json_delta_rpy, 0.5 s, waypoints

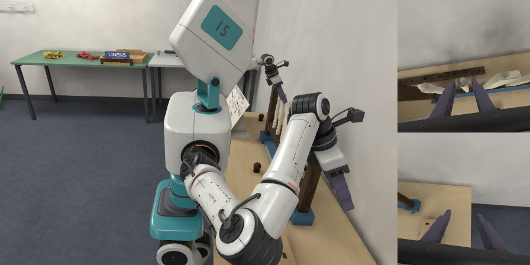R 401 -320 517, 50 -4 -87, -8 -100 0, 65. L 536 602 400, 51 0 -86, 0 -100 -1, 41. Base. Camera 37 -810 958, 1 87 -49, 100 1 3

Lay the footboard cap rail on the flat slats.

{"right": {"position": {"x": -0.1, "y": -0.2, "z": 0.0}}, "left": {"position": {"x": -45.6, "y": -48.8, "z": 57.6}, "rotation": {"roll": -0.1, "pitch": 0.2, "yaw": 0.0}}, "base": {"forward": -0.2, "left": 0.0, "turn_left": 0.0}}
